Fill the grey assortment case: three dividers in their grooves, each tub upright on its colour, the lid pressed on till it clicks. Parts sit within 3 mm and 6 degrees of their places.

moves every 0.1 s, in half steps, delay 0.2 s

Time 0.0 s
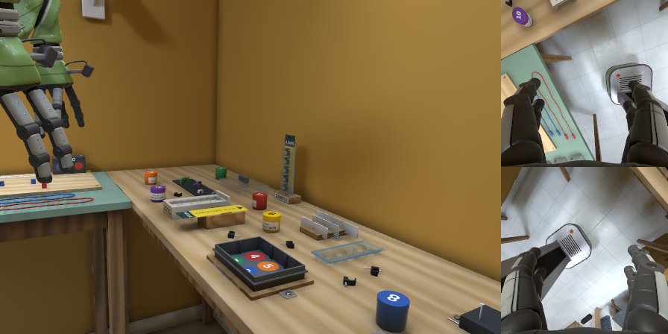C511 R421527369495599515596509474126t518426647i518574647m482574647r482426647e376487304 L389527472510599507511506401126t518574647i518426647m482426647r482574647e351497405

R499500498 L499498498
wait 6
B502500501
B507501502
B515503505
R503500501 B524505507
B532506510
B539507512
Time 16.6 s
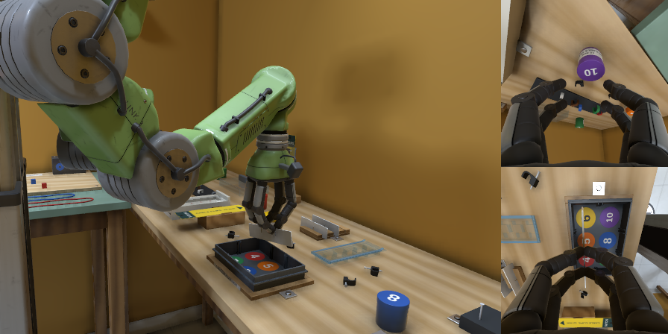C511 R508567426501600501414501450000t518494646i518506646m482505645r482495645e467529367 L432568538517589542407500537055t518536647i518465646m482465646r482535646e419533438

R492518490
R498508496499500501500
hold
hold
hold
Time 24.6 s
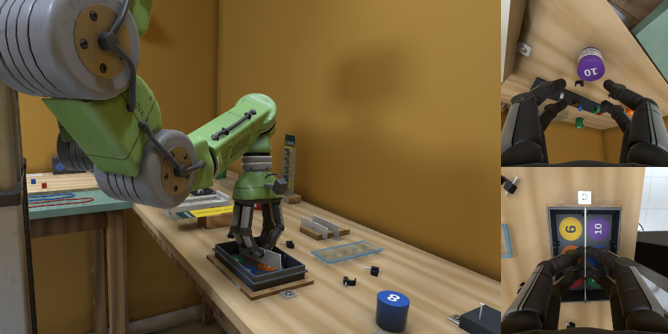C511 R504577422506598481415495448000t519496646i518507646m482507646r482495645e467528366 L432568538517589542407500537055t518536647i518465646m482465646r482535646e419533438

R500482497509500502500
R498486496511502502500
R498490496513502504500
R498492496513502504500
R500492497513502504500
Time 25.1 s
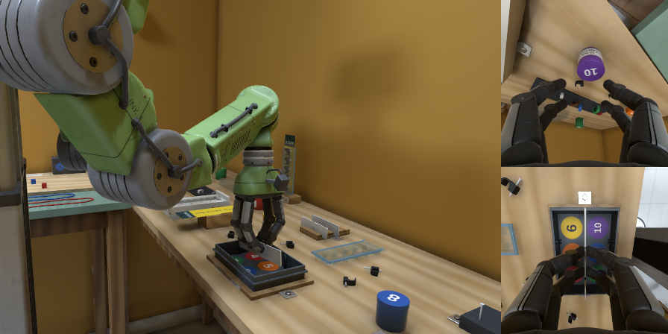C511 R504574422504599488414498449000t519496646i518507646m482507646r482495645e465528363 L432568538517589542407500537055t518536647i518465646m482465646r482535646e419533438

R498492496512502505500
R498492496510502504500
R498492496509502502500
R500494497507500501500
hold
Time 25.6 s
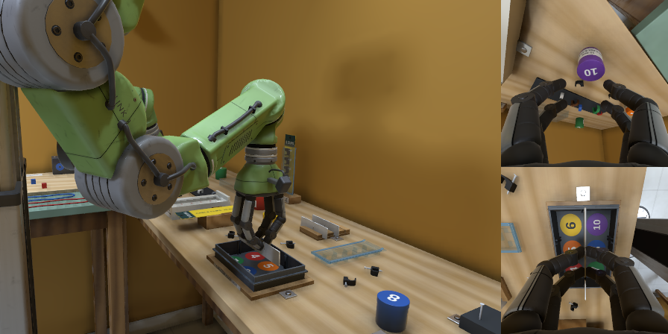C511 R504572422501600498414500450000t519496646i518507646m482507646r482495645e463529360 L432568538517589542407500537055t518536647i518465646m482465646r482535646e419533438

R500498500
hold
hold
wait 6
R500508500
R500516500500498500500
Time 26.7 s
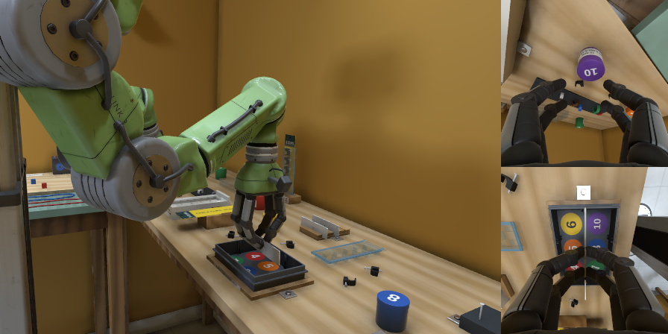C511 R504572422501600500414501450000t519496646i518507646m482507646r482495645e462530360 L432568538517589542407500537055t518536647i518465646m482465646r482535646e419533438

R501522499
R501524499
R500528500
R500530500
R499528499
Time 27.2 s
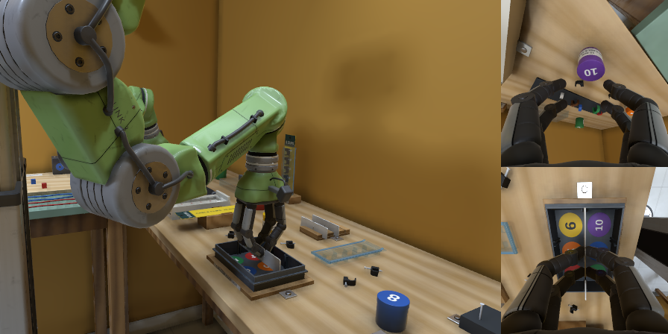C511 R504577422501600500414500449000t519496646i518507646m482507646r482495645e462532360 L432568538517589542407500537055t518536647i518465646m482465646r482535646e419533438

R499522499
R500512500500500500500
hold
hold
hold
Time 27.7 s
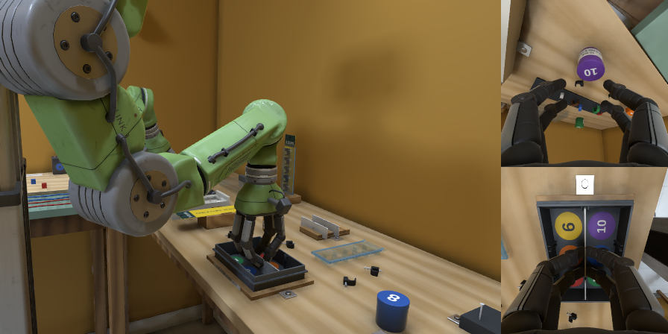C511 R504581422501600500414501449000t519496646i518507646m482507646r482495645e462534359 L432568538517589542407500537055t518536647i518465646m482465646r482535646e419533438

R500502497t500516492i500476487m500477487r500521488
Rt500505498i500491497m500492497r500508497
Rt500499500i500501500m500501500r500499500
Rt500499500i500501500m500501500
Rt500498500i500501500m500501500r500499500
R499500499i500502500m500502500r500498500
R499484499t500493500i500505500m500505500r500494500
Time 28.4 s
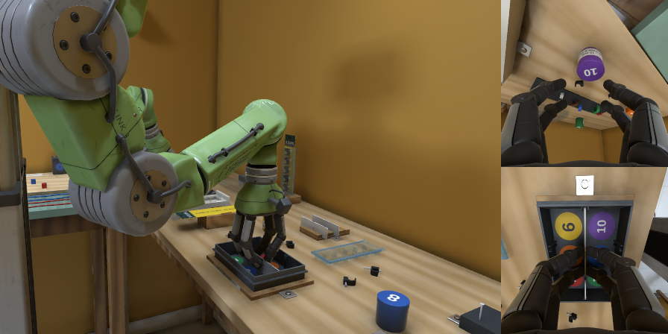C511 R504581422501600500414500449000t519493647i518509647m482509646r482493646e462534359 L432568538517589542407500537055t518536647i518465646m482465646r482535646e419533438

R500464500t500493500i500507500m500507500r500492500
R506440505t500494500i500504500m500505500r500494500
R514426518m500502500r500497501
R533436544
R553458570
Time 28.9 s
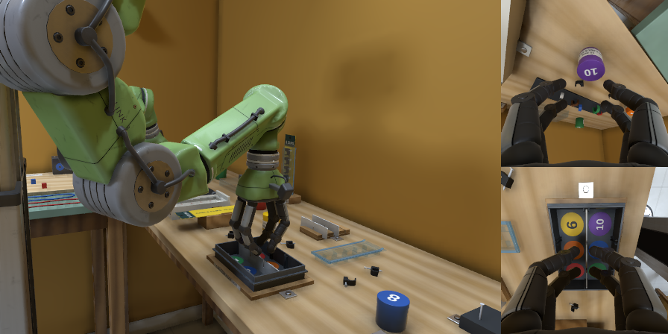C511 R505571423501600500414500449014t519485647i518515647m482515646r482485646e464529362 L432568538517589542407500537055t518536647i518465646m482465646r482535646e419533438

R567480584
R570494590
R570500590500502500500
R570502590
R571502589
